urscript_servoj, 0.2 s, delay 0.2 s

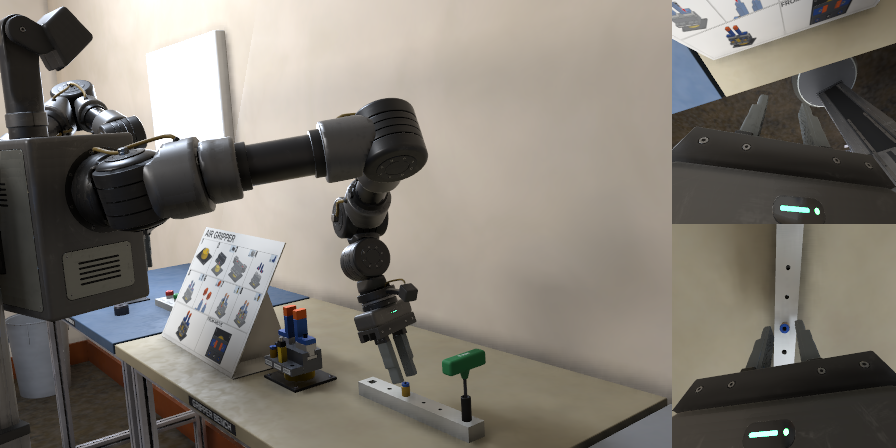R joints 104 48 -135 113 -72 -13 -117, 436 -456 67, 0 -33 -95, -100 -1 0, 31. L joints 120 27 -110 139 -66 13 155, 369 184 227, 0 0 -100, -71 -70 0, 44. Torso joints 764. Base. Camera -523 -1140 500, 76 64 -14, 64 -77 -7
servoj([1.8153, 0.8334, -2.3517, 1.9742, -1.2499, -0.2300, -2.0495]) # right
rq_move(184) # right
servoj([2.0917, 0.4727, -1.9186, 2.4304, -1.1587, 0.2310, 2.7060]) # left
rq_move(154) # left
set_torso([0.764])
set_base([0.000, 0.000, 0.0000])

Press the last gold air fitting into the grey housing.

servoj([1.7377, 0.8264, -2.3333, 1.9290, -1.2218, -0.2706, -2.0667]) # right
rq_move(255) # right
servoj([2.0900, 0.4720, -1.9193, 2.4319, -1.1584, 0.2279, 2.7076]) # left
set_torso([0.765])
set_base([0.000, 0.000, 0.0003])
